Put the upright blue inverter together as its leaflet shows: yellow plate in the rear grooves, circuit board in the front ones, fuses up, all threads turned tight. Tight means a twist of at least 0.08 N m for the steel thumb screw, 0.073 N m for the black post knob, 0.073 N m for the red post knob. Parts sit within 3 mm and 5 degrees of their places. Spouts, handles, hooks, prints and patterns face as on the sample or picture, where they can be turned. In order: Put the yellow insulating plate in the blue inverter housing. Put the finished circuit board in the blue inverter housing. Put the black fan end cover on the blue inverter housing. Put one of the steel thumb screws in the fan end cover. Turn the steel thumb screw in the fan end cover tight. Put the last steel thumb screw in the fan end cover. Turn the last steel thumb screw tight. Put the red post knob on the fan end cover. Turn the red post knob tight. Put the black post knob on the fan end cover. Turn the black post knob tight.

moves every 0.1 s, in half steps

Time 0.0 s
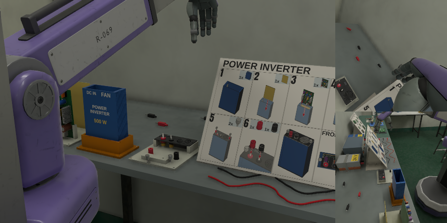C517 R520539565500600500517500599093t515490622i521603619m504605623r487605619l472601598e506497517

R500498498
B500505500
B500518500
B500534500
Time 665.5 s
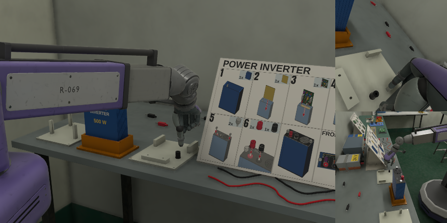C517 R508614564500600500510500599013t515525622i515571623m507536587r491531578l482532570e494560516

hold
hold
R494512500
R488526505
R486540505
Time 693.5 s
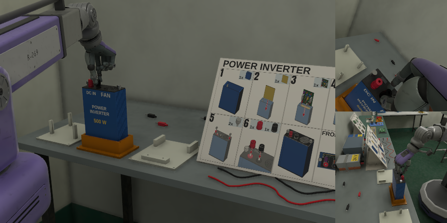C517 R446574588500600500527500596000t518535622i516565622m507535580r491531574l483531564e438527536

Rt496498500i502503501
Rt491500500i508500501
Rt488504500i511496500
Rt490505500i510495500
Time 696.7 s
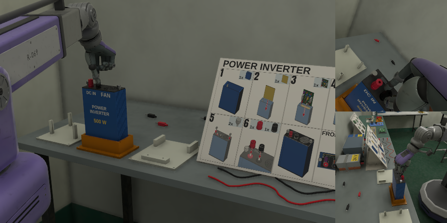C517 R446574589500600500527500596000t510538623i522559622m507536580r491531574l483531564e438527536

Rt510514494
Rt510515493i497488496
hold
hold
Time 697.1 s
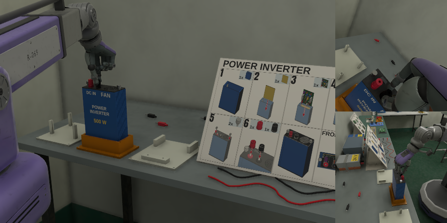C517 R446574588500600500527500596000t516537623i516562622m507535580r491531574l483531564e438527536

Rt503511496i501490498
Rt502502498i500499500
Rt502497499i499505500
hold
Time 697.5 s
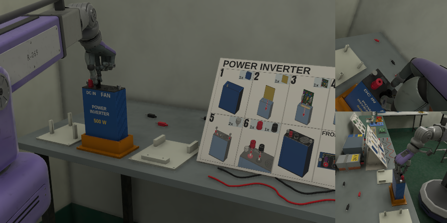C517 R446574588500600500527500596001t518535622i515565623m507535580r491531574l483531564e438527536

Rt500498500
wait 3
Rt499499500i500499500m500500503r500500502l500500502
Rt497497500i500498500m499501506r500501503l499501506
Rm499501506
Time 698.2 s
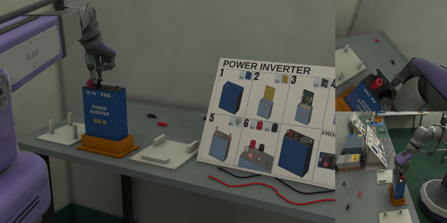C517 R446574588500600500527500596004t516532622i515566623m506535584r491531577l482532568e438527536

R502500498t498495500i500501500l500501502
R500502498t500494500i500504500l500501502
R500502500t500495500
hold
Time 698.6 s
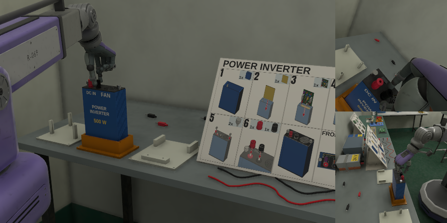C517 R446575589500600500527500596012t515526622i515569623m506536587r491532578l482532570e438527536

R502500498
hold
hold
Rt500502500i500502500
Rt500506500i500499500
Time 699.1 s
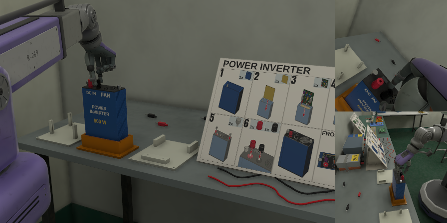C517 R446575588500600500527500596012t515526622i515570623m506536587r491532578l482532570e438527536

hold
Rt500505500
Rt500504500i500498500
Rt500504500
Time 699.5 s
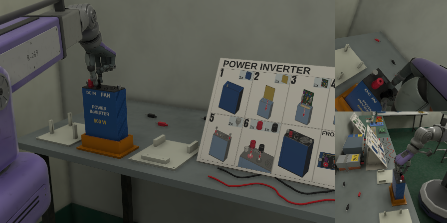C517 R446575589500600500527500596004t515533622i516568623m506536587r491532578l482532570e438527536

Rt500504500i500498500
Rt500504500i500498500
Rt500504500i500498500
Rt500499500i500497500
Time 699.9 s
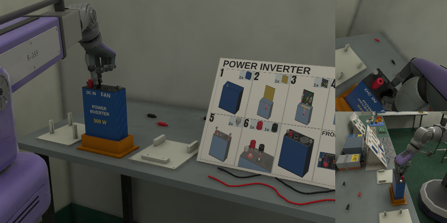C517 R446575588500600500527500596000t515535623i516565623m506536587r491532578l482532570e438527536

Ri500496499
Ri501495499
Rt500503499i500498500
Rt501508497i501495499m501499498r500499498l501500499
Rt501512496i501490498m501498496r500499496l501499496
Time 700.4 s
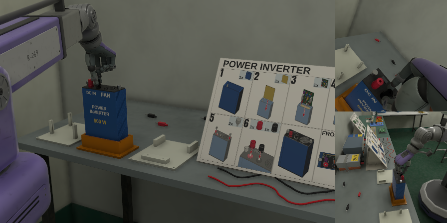C517 R446575589500600500527500596000t515536622i516563622m506536586r492531577l482532570e438527536

Rt501512496i502488498m501498496l502499496
Rm500498496r500499496l502499496
Rt502512496i502488497m500498496r500499496l502500496
Ri501489497m500498496r500499496l501499496
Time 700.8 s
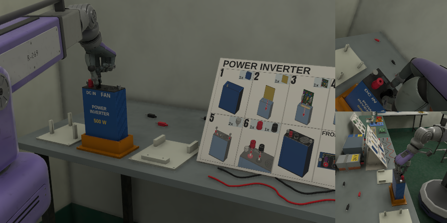C517 R446575589500600500527500596000t515536622i516562622m507533581r492530573l483531564e438527536

Rm500499496r500499496l501499496
Rm500499496r500499496l500499496
Rt501512496m500499496r500499496
Rm500499496r500499496l500500498
Rm500499496r500500496l501501498
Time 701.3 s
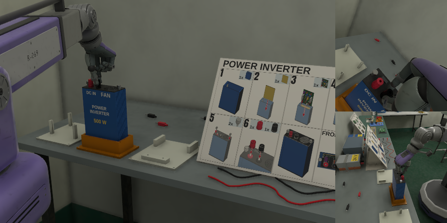C517 R446575589500600500527500596000t515536622i516562622m507532575r492529568l483530559e438527536

hold
Rm500500497r500500496l500501499
hold
hold
Rm500501498
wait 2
Rt501507497i501493498m500500502r500500502l500500501
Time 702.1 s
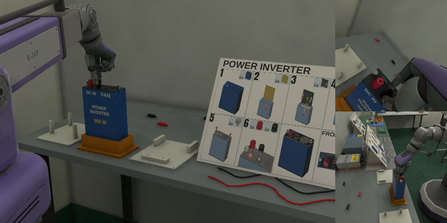C517 R446575589500600500527500596000t515536622i516562622m507532570r492529564l483531556e438527536

Rt500496500i500504500m500500504r500500503l500500503
Rt499495500i501505500m500500505r500500504
Rt495497500i505503500m500501504r500501504l500500503
Rt490501500i509499500m500501504r500501503l500500503
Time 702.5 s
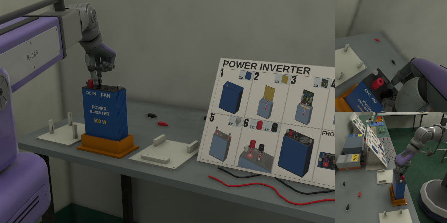C517 R446575589500600500527500596002t512532622i519566622m507533576r492529569l483531560e438527536

Rt488505500i510495500r500501503
Rt492507500i507494500m500501503l500501502
Rt500508499i502492499r500500502l500501502
Rt507512498i497489498
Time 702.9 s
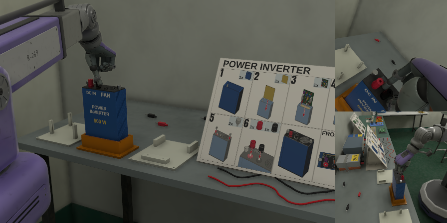C517 R446575589500600500527500596000t504537622i527558622m507535578r492530572l483532562e438527536

Rt510515497i494487497m500499502
Rt510510498i495492498r500500501l500500501
Rm499499502
Rt510511497i497493498
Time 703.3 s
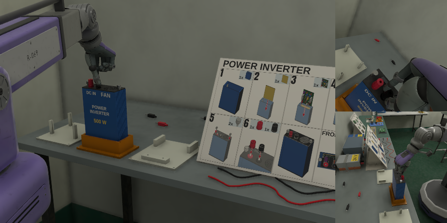C517 R446575589500600500527500596000t508537623i524557622m507535578r492529573l482532563e438527536

Rt510512496i497493498r500501501
Rt510513495i496492497m500499502l500500501
Rt510513494i496491497
hold
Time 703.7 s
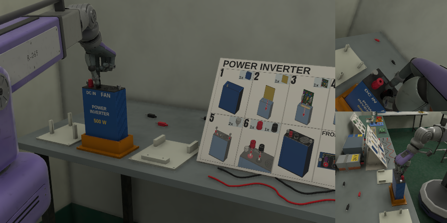C517 R446575589500600500527500596000t513537623i519561622m507534580r492530574l482532564e438527536

Rt507514494i498488496
Rt506514494m500500501
Rt501499499i498501500
Rt500496499i499504500
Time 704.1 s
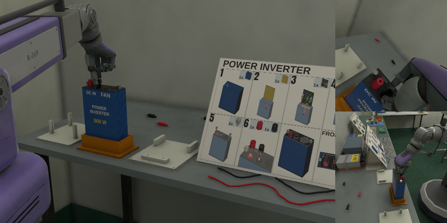C517 R446575589500600500527500596000t516535622i516563622m507534581r492530574l482532564e438527536

Rt500496500i499505500
Rt497497500i502503500
Rt492500500i508500500
Rt488504500i511496500
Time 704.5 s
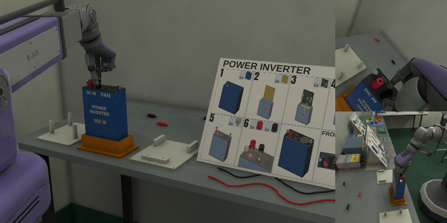C517 R446575588500600500527500596002t511533622i521566622m507534581r492530574l482532564e438527536

Rt489506500i510494500
Rt495507500i504494500
Rt503510498i498491498
Rt509515497i494488497
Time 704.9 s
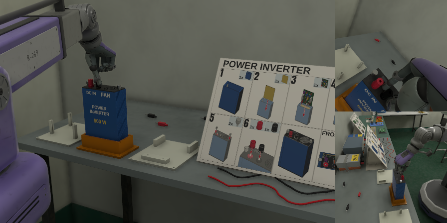C517 R446575589500600500527500596000t505537623i526557622m507535581r492530574l482532564e438527536

Rt511512497m500499500
Ri496492498
Rt509511497
Rt509511496i497492497
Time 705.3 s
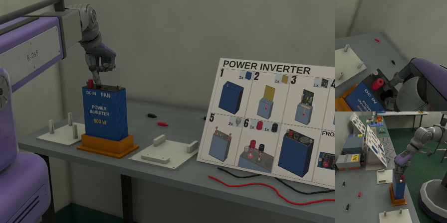C517 R446575589500600500527500596000t508537623i523558622m507535581r492530574l482532564e438527536

Rt510512495i497492497
Ri496490497
Rt509513495
Rt508514494i497488496
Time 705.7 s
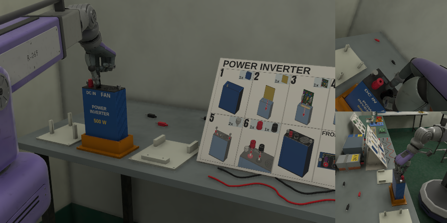C517 R446575589500600500527500596000t513537623i519561622m507535581r492530574l482532564e438527536

hold
Rt503500499i498501500
Rt501498499i499503500
Rt501496499i499505500
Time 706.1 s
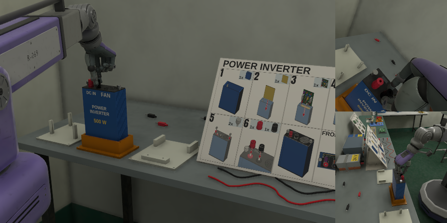C517 R446575588500600500527500596000t516535622i515564622m507534581r492530574l482532564e438527536

Rt499497500i501503500
Rt494498500i505501499
Rt489502500i510498499
Rt488506500i511495500
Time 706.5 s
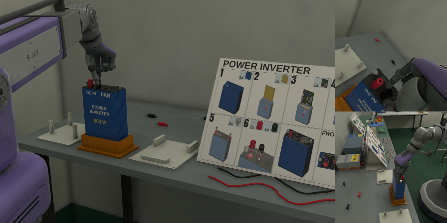C517 R446575588500600500527500596001t508533622i523565622m507534581r492530574l482532564e438527536

Rt493507500i507494500
Rt501509499i501492499
Rt507513498i495488498
Rt510516496i494487496
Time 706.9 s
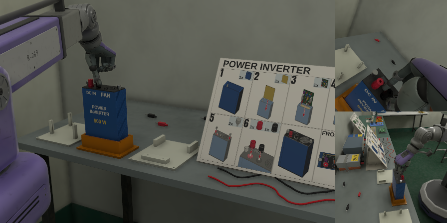C517 R446575589500600500527500596000t506538623i525557622m507536581r492530574l482532564e438527536

Rt510511498i496492498
Ri497493498
Rt510511496i497492497
Ri496492497
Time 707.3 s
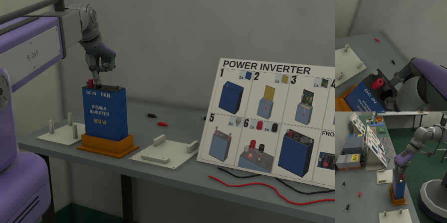C517 R446575589500600500527500596000t509538623i523558622m507536581r492530574l482532564e438527536

Rt510512495i496491497
Rt509513495i496489497
Rt509514494
hold
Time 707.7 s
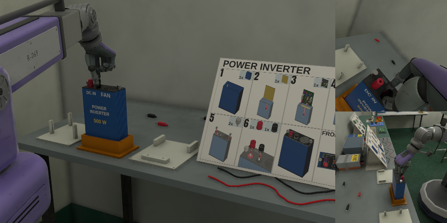C517 R446575589500600500527500596000t514536623i518561622m507534581r492530574l482532564e438527536

hold
Rt502499499i498502500
Rt502496499i498505500
Rt501496499i498505500
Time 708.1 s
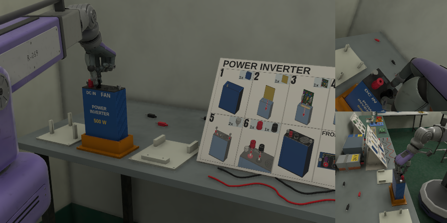C517 R446575589500600500527500596001t516534622i516565623m507534581r492530574l482532564e438527536

Rt496498500i503503500
Rt490501500i508499499
Rt487505500i511496499
Rt490506500i510495500
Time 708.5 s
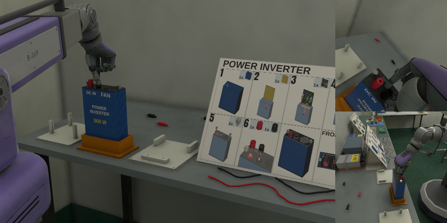C517 R446575588500600500527500596000t505535622i525563622m507534581r492530574l482532564e438527536

Rt498508500i504493500
Rt505512498i497490498
Rt510516496i494487496
Rt511512497i495491497
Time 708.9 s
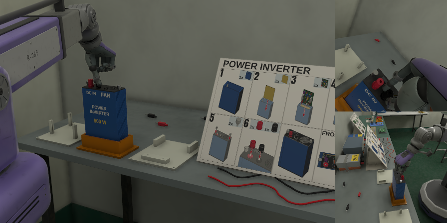C517 R446575589500600500527500596000t507538623i525556621m507536581r492530574l482532564e438527536

Ri496493498
Rt509511497
Rt509512496i496492497
Rt509512495i496491497
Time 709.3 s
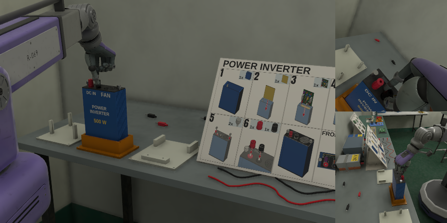C517 R446575589500600500527500596000t510537623i522559622m507535581r492530574l482532564e438527536

Rt509513494
Rt508514494i497489497
hold
Ri499487496
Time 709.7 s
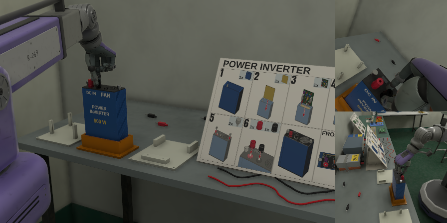C517 R446575589500600500527500596000t517536623i517561622m507534581r492530574l482532564e438527536

Rt500500499i498501500
Rt500497499i499504500
Rt500496499i499505500
Rt497497500i501504500
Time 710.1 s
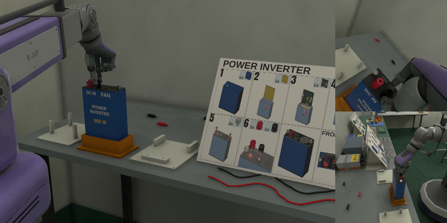C517 R446575588500600500527500596002t517533622i516566623m507534581r492530574l482532564e438527536

Rt492499500i506501500
Rt488503500i511497499
Rt488506500i511494500
Rt494507500i506494500
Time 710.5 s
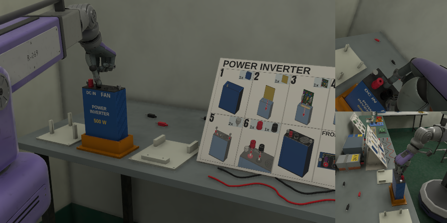C517 R446575588500600500527500596000t504535623i528562623m506535581r492530574l482532564e438527536

Rt502510499i499491499
Rt508514497i494488497
Rt510516496i494488496
Rt510511498i496493498
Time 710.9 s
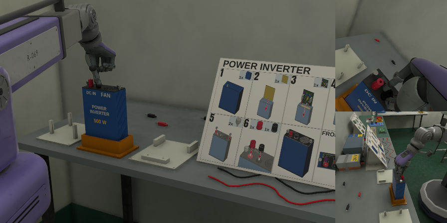C517 R446575589500600500527500596000t507538623i524556622m507536581r492530574l482532564e438527536

Rt509511497
Rt509511496i497493498
Rt509512495
Rt510513495i497491497
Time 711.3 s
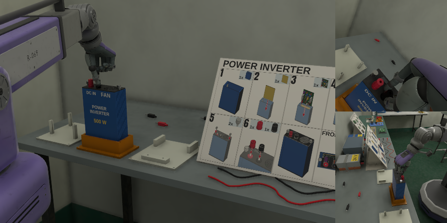C517 R446575589500600500527500596000t510537623i522558622m507535581r492530574l482532564e438527536

Rt510513494i497490496
Rt509514494i496489496
hold
hold
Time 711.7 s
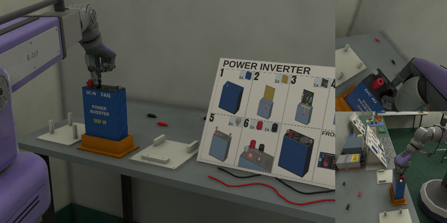C517 R446575589500600500527500596000t516536623i516561622m507534581r492530574l482532564e438527536

Rt501498499i500502500
Rt500495499i499505500
Rt499496499i500505500
Rt494498500i504503500
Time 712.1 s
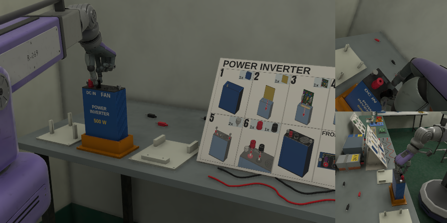C517 R446575588500600500527500596003t516532622i516566622m507534581r492530574l482532564e438527536

Rt489502500i509499500
Rt487505500i511495500
Rt492507500i508493500
Rt499508500i502492500
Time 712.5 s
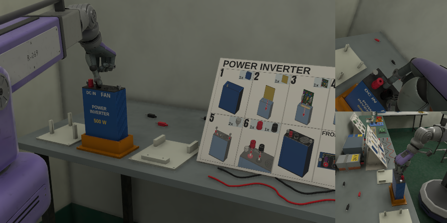C517 R446575588500600500527500596000t503536622i528561622m506535581r492530574l482532564e438527536

Rt507512498i497489498
Rt510516496i494487496
Rt511512498i495492498
Rt509510498
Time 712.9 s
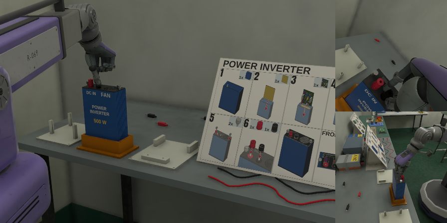C517 R446575589500600500527500596000t508538623i524557622m507536581r492530574l482532564e438527536

Rt509511497
Rt509512495i496492497
Rt510513495i496491497
Rt510513494
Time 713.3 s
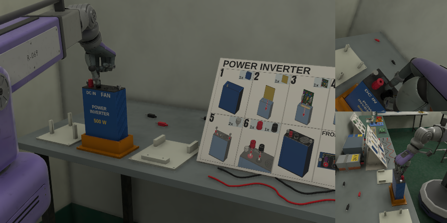C517 R446575589500600500527500596000t511537623i520560622m507535581r492530574l482532564e438527536

Ri497489496
Rt508514494i498488496
hold
Rt501500499i499501500
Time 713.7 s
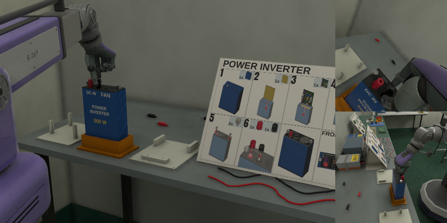C517 R446575589500600500527500596000t517536623i516562622m507534581r492530574l482532564e438527536

Rt499496499i499504500
Rt499496499i499505500
Rt496497500i502503500
Rt491500500i507500500
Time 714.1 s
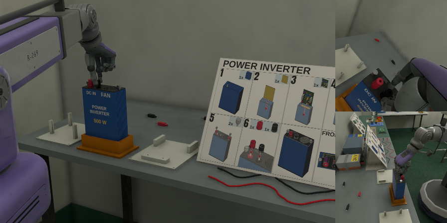C517 R446575588500600500527500596003t514532622i517566622m507534581r492530574l482532564e438527536

Rt488504500i511496500
Rt489506500i510494500
Rt496508500i505493500
Rt503510499i498491499
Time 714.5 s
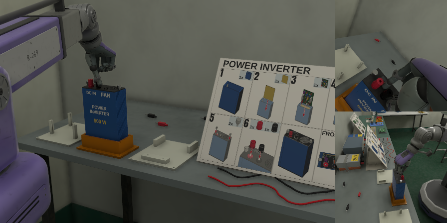C517 R446575589500600500527500596000t504536623i528559622m506535582r492530574l482532564e438527536

Rt509515497i494488497
Rt511512497
Ri497493498
Rt509511497i497493498
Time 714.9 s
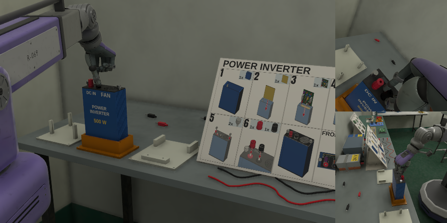C517 R446575589500600500527500596000t508537623i524556622m507536581r492530574l482532564e438527536

Rt510512496
Rt510512495i496492497
Rt510513495i496491497
Rt509514494
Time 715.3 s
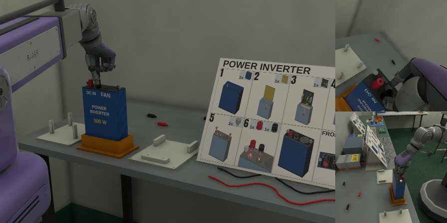C517 R446575589500600500527500596000t513537623i519561622m507535581r492530574l482532564e438527536

Ri498488496
Rt506514494
Rt501500499i498501500
Rt501498499i499503500
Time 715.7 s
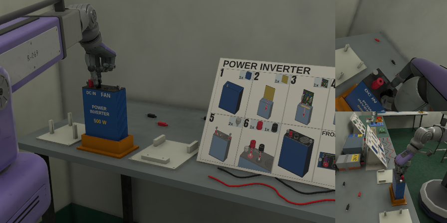C517 R446575589500600500527500596000t516536622i516563622m507534581r492530574l482532564e438527536

Rt500496499i499505500
Rt498497500i500504500
Rt493498500i505502500
Rt489502500i510498500
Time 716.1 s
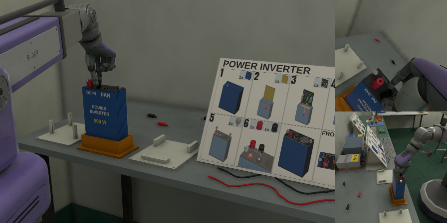C517 R446575588500600500527500596003t512532622i519566622m507534581r492530574l482532564e438527536

Rt488505500i511494500
Rt493507500i507493500
Rt501509499i501492499
Rt508513497i496489497
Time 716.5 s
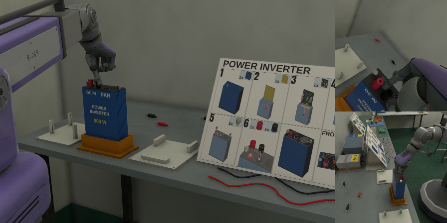C517 R446575589500600500527500596000t505537623i527558622m506535581r492530574l482532564e438527536

Rt510516496i494487496
Rt510511498i496492498
Ri496493498
Rt509511497
